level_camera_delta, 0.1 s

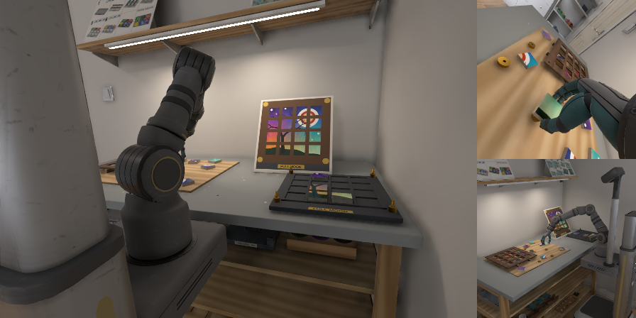R -257 194 941, 0 100 1, -80 0 60, 43, tips 13 11 104, 18 67 105, 3 68 105. Base. Camera 273, -1 22 98, 100 6 0

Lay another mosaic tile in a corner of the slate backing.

R579499482499517500485t501512498i500492499m500496499 B500500500
